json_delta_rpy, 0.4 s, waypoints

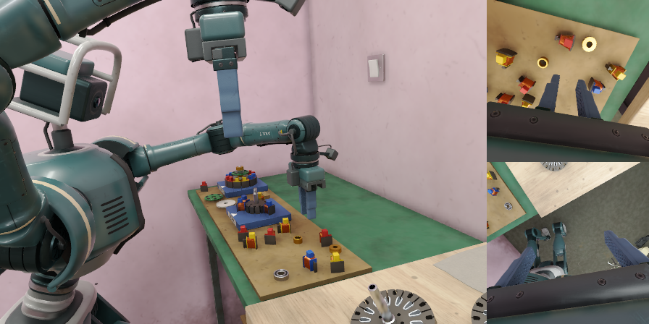R 385 -298 411, 0 0 -100, 0 -100 0, 110. L 546 98 118, -1 0 -100, 24 -97 0, 27. Base. Camera 389 -768 465, 1 97 -23, 99 -3 -10

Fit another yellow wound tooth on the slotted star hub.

{"right": {"position": {"x": 0.2, "y": -0.4, "z": -0.2}, "rotation": {"roll": 0.1, "pitch": 0.0, "yaw": 0.0}}, "left": {"position": {"x": 35.0, "y": -96.8, "z": -33.0}, "rotation": {"roll": 0.3, "pitch": -0.3, "yaw": -13.2}}, "base": {"forward": -0.3, "left": 0.2, "turn_left": 0.0}}
